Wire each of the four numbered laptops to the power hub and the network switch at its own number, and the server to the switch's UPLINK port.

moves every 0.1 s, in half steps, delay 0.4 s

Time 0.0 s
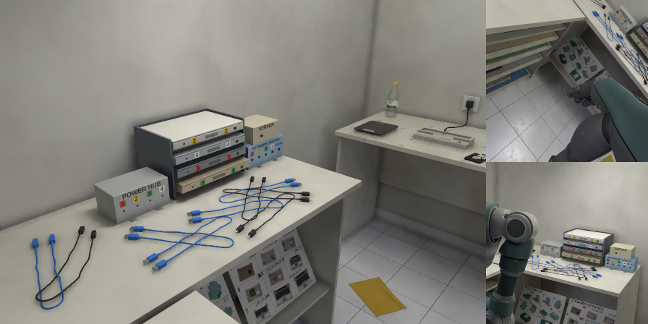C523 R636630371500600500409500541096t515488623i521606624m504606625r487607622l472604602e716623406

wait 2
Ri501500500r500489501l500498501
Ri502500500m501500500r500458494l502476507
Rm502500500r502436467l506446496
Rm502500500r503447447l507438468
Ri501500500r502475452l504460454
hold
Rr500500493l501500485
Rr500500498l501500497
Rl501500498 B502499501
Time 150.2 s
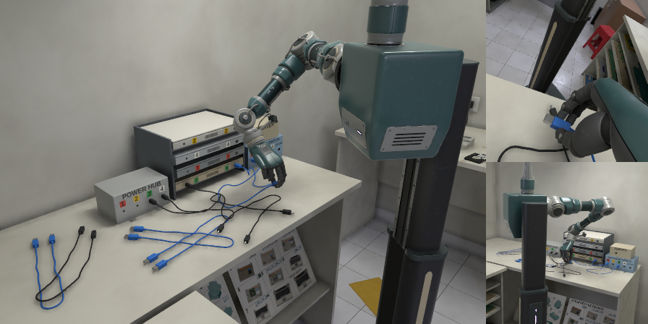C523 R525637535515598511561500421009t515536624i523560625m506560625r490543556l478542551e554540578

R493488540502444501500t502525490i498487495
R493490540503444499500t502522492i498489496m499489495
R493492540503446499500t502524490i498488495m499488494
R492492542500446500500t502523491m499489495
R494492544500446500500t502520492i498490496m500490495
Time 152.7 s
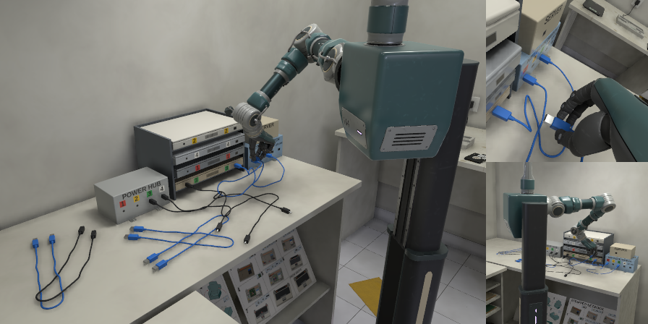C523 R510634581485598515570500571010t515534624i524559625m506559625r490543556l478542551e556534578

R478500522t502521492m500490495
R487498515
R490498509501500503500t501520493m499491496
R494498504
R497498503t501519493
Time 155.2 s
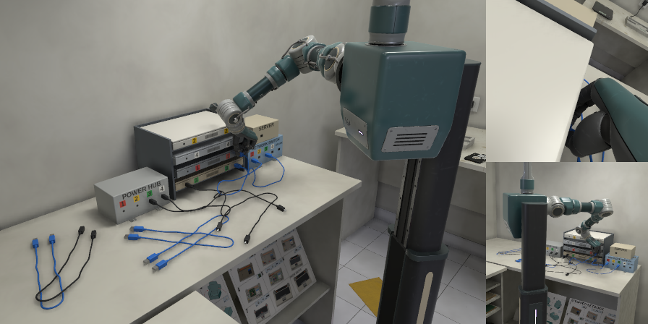C523 R495635596483597517571500570008t513536624i521559625m506559624r490543556l478542551e552543577

R466494512501496504500
hold
R469494511
hold
hold
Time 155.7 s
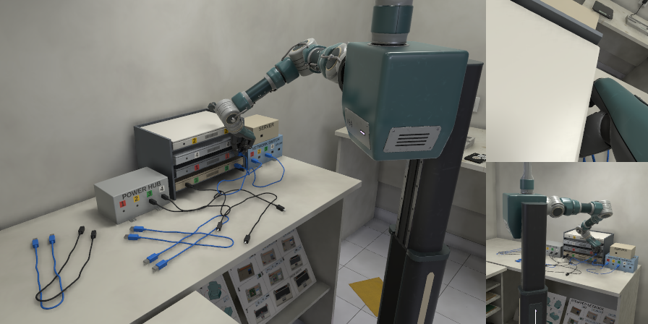C523 R493635597482597518572501569008t510536623i520559625m505560625r490543556l478542551e551545577

hold
hold
hold
R489498501500496500500
R504502493499496497500
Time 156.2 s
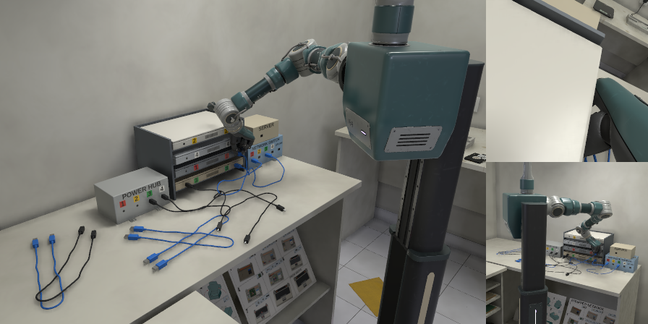C523 R493635597481597518572501569008t509537623i520560625m505560625r490543556l478542551e550546577

R507504492
hold
hold
hold
R501498496500500500500 B500500500
hold
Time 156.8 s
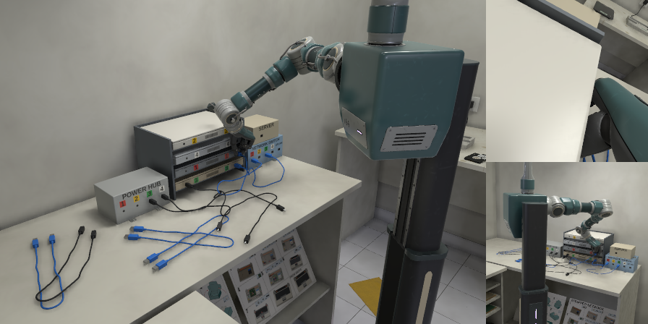C523 R493635597482597517571500570008t511537623i521560625m505560625r490543556l478542551e551544577

hold
hold
R503498497500500500500
hold
hold
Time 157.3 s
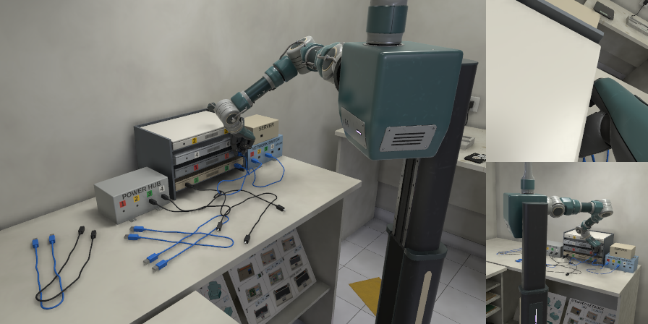C523 R493635597482597518571500570008t512537623i521560625m505560625r490543556l478542551e551543577

hold
Rt506535482i499481492m500483491
R503500497t501511496i500494498m500495498
R503502497498498499500t500499500i500501500m499500500
Rt500499500i499501500m499501500
Rt500499500i499502500m499502500
Rt500498500i500502500m500502500
Rt500492500i500506500m500506500r500499502l500499501
Rt502491500i502506500m501506500r500498504l501498503
Rt502495500i502505500m501504500r500497505l501497504
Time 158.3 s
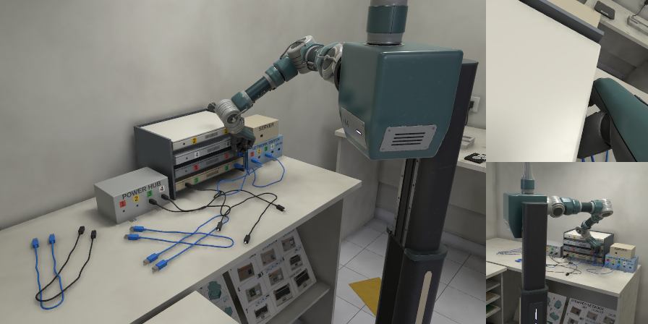C523 R493635597482597517571501571013t512534624i521562626m505562625r490543556l478542551e551543578

Rt502499500i502502500m501500500r500499506l501499505
Ri502501500
Rt501501501r500500504l500499503
Rl500500502
Ri501501500r500500502l500500502
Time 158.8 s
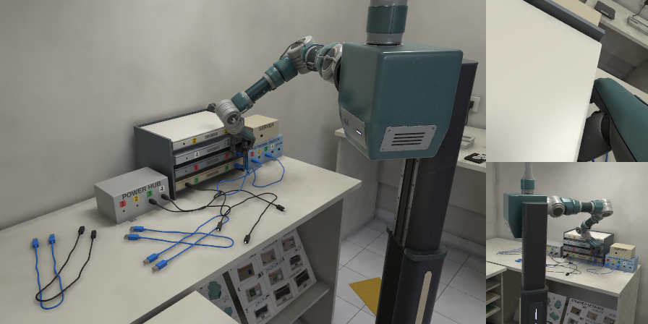C523 R493635597482597517571501571027t514526624i522568625m506568625r490541560l479539554e551543577

R504496493r500500502
R517490480
R526484460
R520482429500496500500i500499500
R503486402501492498500i500498500
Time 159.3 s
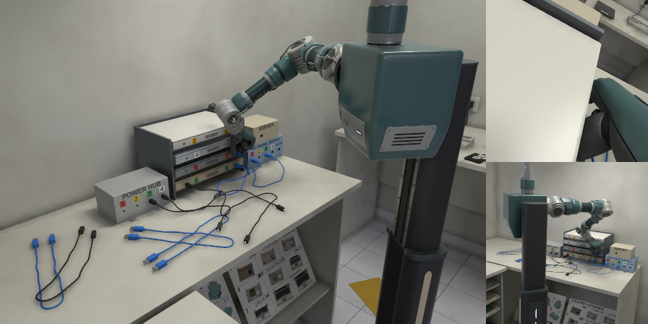C523 R493635596482597517571501571025t515527625i524568625m506567625r490541565l478539559e551543577

R475492392501486498500
R449502394498482499500
R435506398498480499500
R432508401499480497500
R429508402499478497500
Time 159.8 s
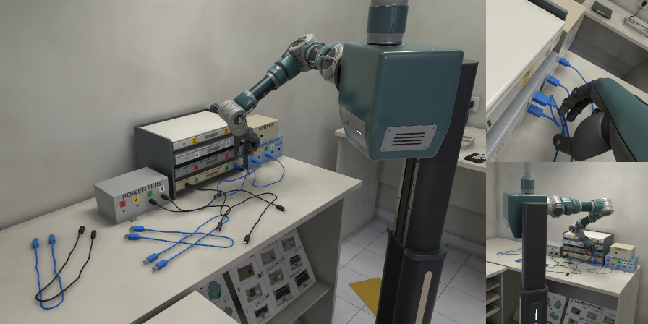C523 R496632579482597516568500574025t515527625i524568625m506567625r490540566l478539559e552542578

R428508406499476497500
R427508408498474499500e433554454
R427508410500474500500e423526453
R425508409500474500500e413504450
R422508411500474500500e413492445
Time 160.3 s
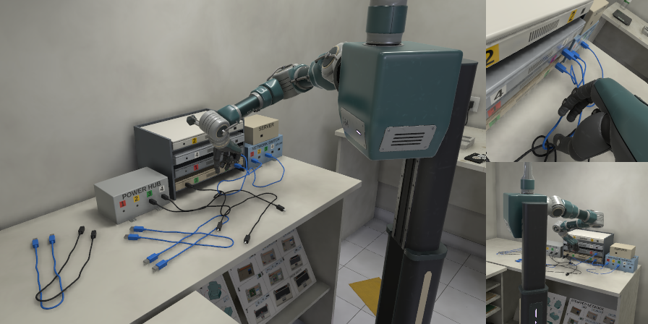C523 R477634553481598511552500585025t515527625i524567625m506567625r490540566l478539559e538564571

R422510413500476500500e416486442
R424510413500476500500e421492433
R422510413499478497500e427496427
R424512413498480499500e434502421
R426514418500484500500
